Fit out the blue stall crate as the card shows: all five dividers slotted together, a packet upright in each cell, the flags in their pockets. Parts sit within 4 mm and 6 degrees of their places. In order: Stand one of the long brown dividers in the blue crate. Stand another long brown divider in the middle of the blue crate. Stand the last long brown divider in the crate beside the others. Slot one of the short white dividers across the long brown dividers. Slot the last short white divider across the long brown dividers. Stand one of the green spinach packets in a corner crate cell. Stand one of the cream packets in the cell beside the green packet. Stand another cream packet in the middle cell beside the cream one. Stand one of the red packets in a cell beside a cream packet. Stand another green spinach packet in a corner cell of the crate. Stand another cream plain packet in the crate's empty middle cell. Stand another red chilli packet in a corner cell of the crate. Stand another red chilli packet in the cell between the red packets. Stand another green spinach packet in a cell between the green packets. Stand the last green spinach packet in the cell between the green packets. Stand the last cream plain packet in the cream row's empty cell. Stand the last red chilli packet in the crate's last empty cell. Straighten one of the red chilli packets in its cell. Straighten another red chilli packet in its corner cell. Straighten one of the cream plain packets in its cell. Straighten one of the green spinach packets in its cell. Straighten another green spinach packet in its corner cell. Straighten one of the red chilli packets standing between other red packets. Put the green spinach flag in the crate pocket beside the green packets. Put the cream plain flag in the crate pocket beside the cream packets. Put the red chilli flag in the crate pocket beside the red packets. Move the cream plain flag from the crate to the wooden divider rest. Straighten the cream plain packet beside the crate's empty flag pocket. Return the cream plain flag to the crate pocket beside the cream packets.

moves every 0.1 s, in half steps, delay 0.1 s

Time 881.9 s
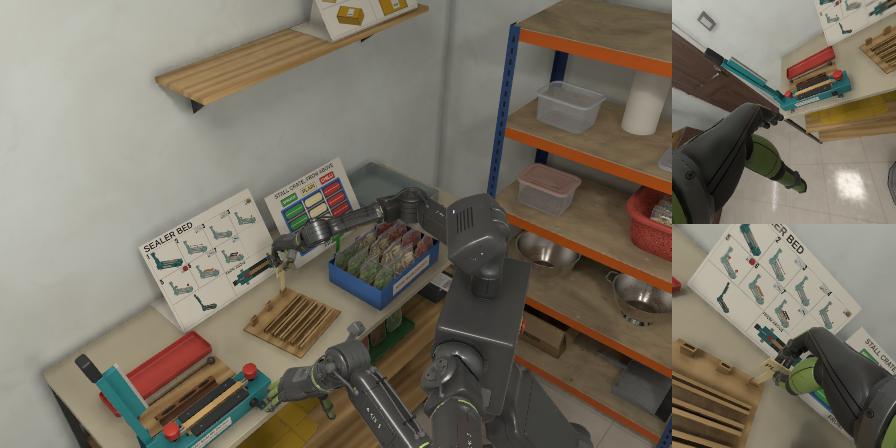C538 R440809600485599508416483552010t515535625i524559626m506560626r490540567l478539560e540761611 L469758433500600501594501465096t515512623i521394624m504394625r487393622l472396602e536734366

Rt500505500i500493500m500494500
Rt500505499i500495499m500494499
Rt501515494i498492496m500494496r500500498l501500498
Rt503529485i496486492m499488492r500500497l501500497
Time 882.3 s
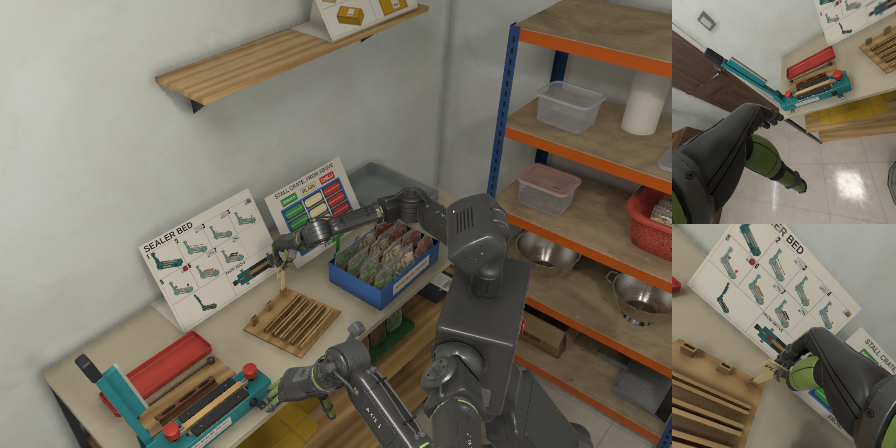C538 R440809600485599508416483552000t515538625i525553627m506554626r490540567l478539560e540761611 L469758433500600501594501465096t515512623i521394624m504394625r487393622l472396602e536734366

Rt505539477i494481490m499484489r500500497
Rt505537479r500500497l501500497
Rm500483489r500500497
Rr500500497l500500498
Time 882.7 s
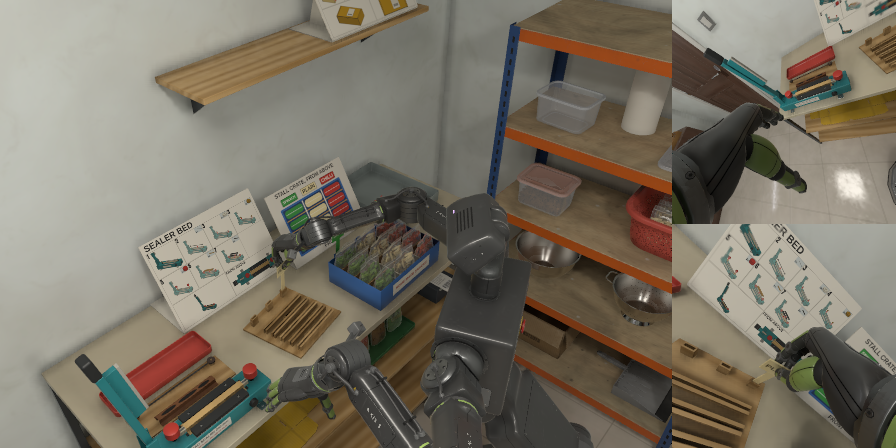C538 R440809600485599508416483552000t515541624i525553625m505553625r490540563l479539557e540761611 L469758433500600501594501465096t515512623i521394624m504394625r487393622l472396602e536734366

Rt506536479i493481490m500483490r500500497l500500498
hold
Rr500498498l500500498
hold
hold
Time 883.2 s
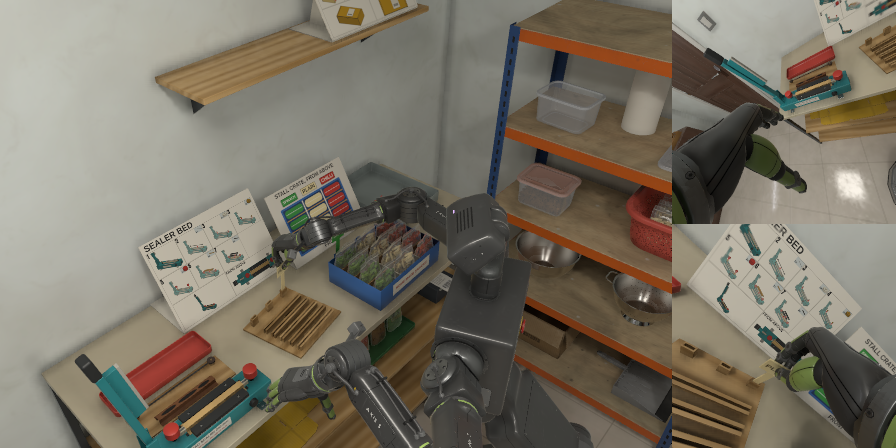C538 R440809600485599508416483552000t515541624i525553625m505553625r491539559l479539554e540761611 L469758433500600501594501465096t515512623i521394624m504394625r487393622l472396602e536734366

hold
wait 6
R502472502e498482500
R505446503e503470504
R514428509500502500500e510468508
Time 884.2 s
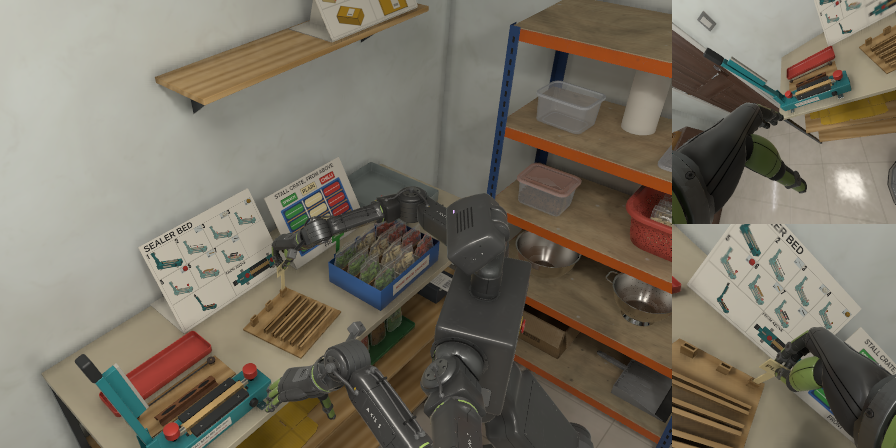C538 R439807600485599508416483552000t515541624i525553625m505553625r491538558l479539553e540760611 L469758433500600501594501465096t515512623i521394624m504394625r487393622l472396602e536734366

R527422521500502498500e523464514
R545422538500504498500
R560430551500504498500
R565432556498504498500
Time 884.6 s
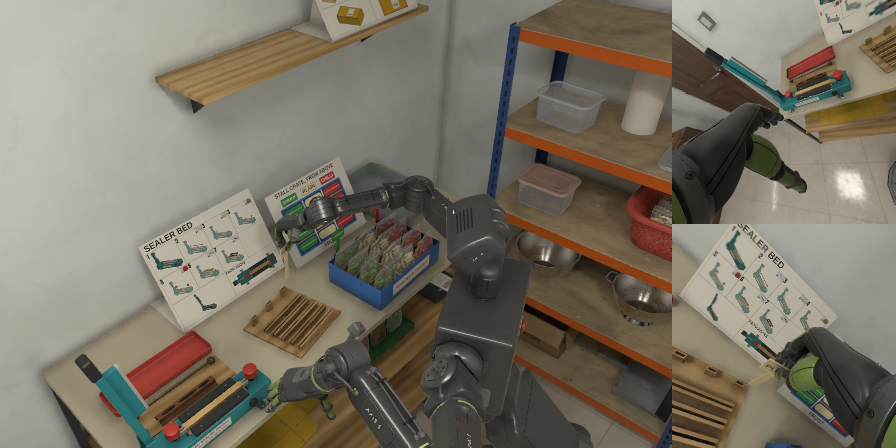C538 R445791604486599508417484554000t515541624i525552625m505553625r491538558l479539553e545752614 L469758433500600501594501465096t515512623i521394624m504394625r487393622l472396602e536734366

R565434558498506498500
R565432556500506498500
R565432556500504498500
R565432556500504498500
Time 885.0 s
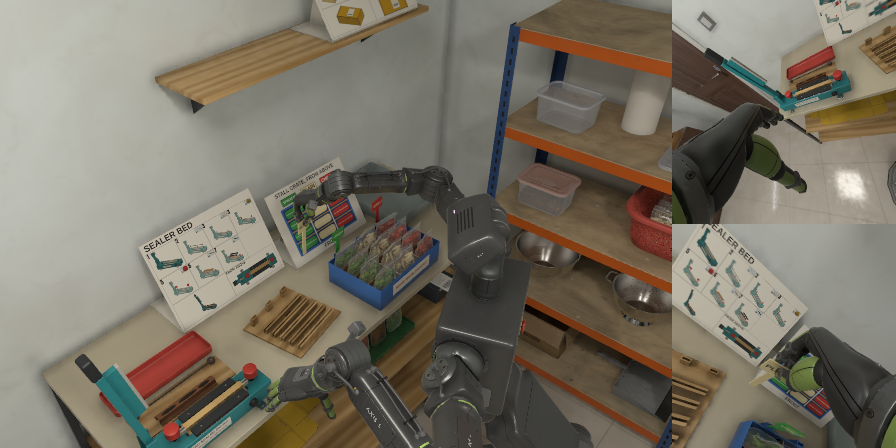C538 R459777617487599508419485557000t515541624i525552625m505553625r491538558l479539553e558748620 L469758433500600501594501465096t515512623i521394624m504394625r487393622l472396602e536734366

R567436555500504498500e553480511
R570444559500506498500
R570456563500506498500
R573480564499506496500
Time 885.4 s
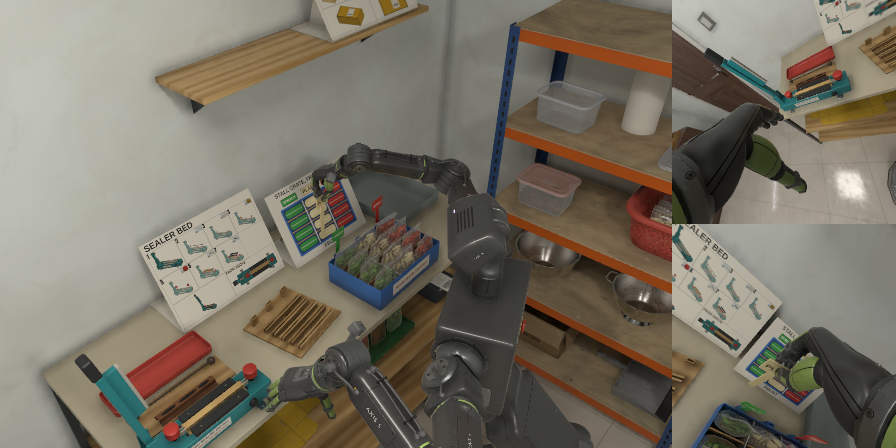C538 R474763629488599509421485560000t515541624i525552625m505553625r491538558l479539553e571744622 L469758433500600501594501465096t515512623i521394624m504394625r487393622l472396602e536734366

R572506563500506498500
R562544554500504498500
R552572544500504498500
R545578538
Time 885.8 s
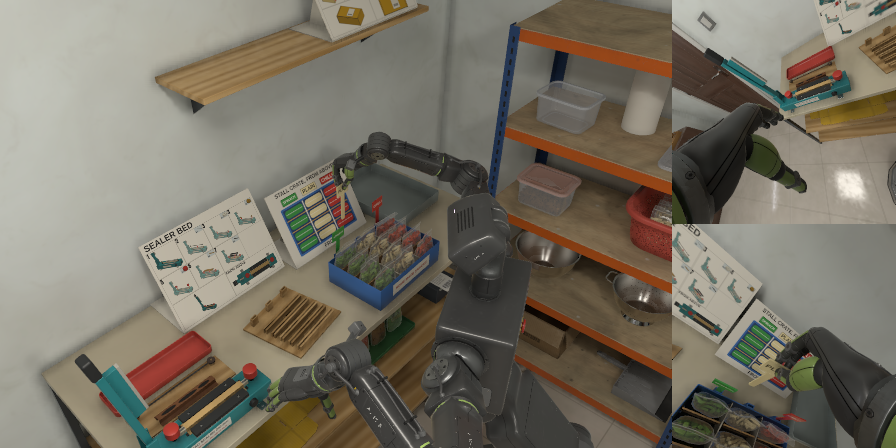C538 R489765642490599508423487563000t515541624i525552625m505553625r491538558l479539553e584748624 L469758433500600501594501465096t515512623i521394624m504394625r487393622l472396602e536734366

R538570533500502498500
R530558526
R522546518500502500500
R512524510
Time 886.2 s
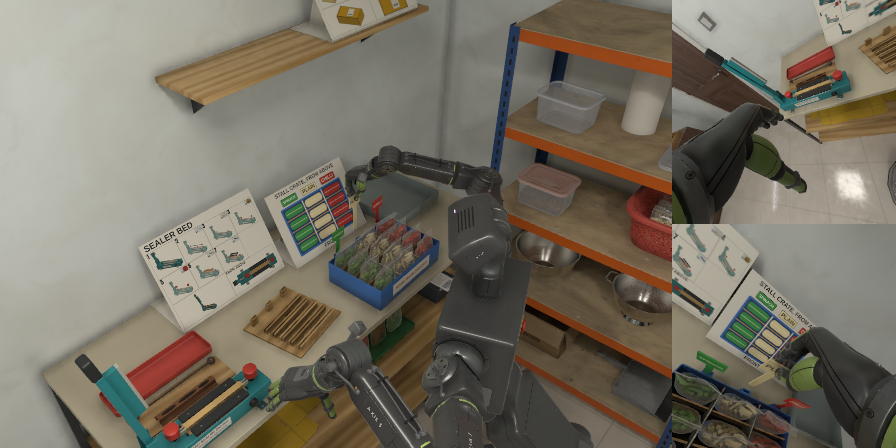C538 R497781650491599508424488564000t515541624i525552625m505553625r491538558l479539553e595753623 L469758433500600501594501465096t515512623i521394624m504394625r487393622l472396602e536734366

R505506503
hold
hold
hold
hold
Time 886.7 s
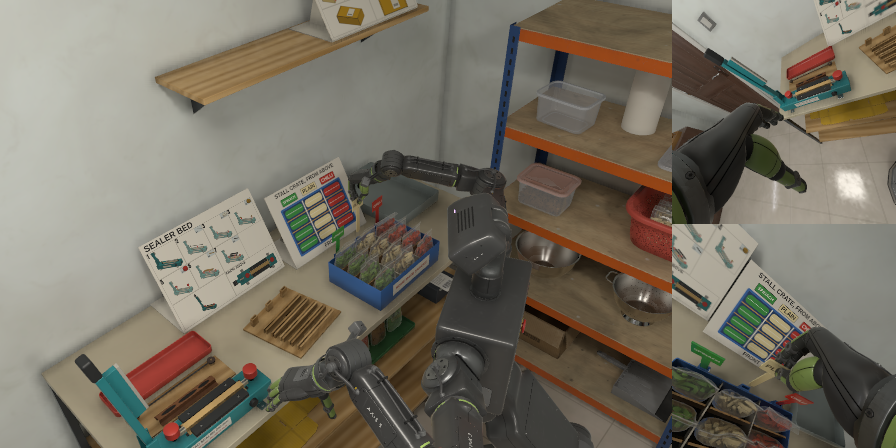C538 R499784651491599508425488565000t515541624i525552625m505553625r491538558l479539553e597754623 L469758433500600501594501465096t515512623i521394624m504394625r487393622l472396602e536734366

R500498498
R497498496
hold
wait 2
R502508498498498500500
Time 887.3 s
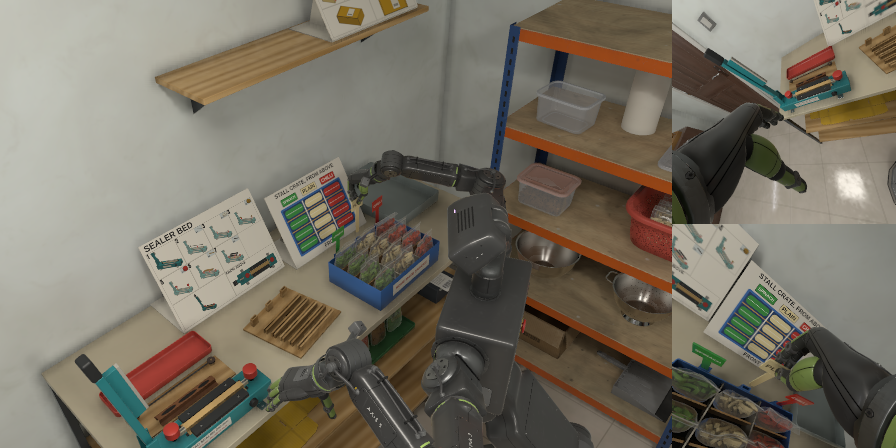C538 R499784651491599508425488565000t515541624i525552625m505553625r491538558l479539553e596754623 L469758433500600501594501465096t515512623i521394624m504394625r487393622l472396602e536734366

R501518496498496500500
R502520498
R502514498500498500500
R502508498
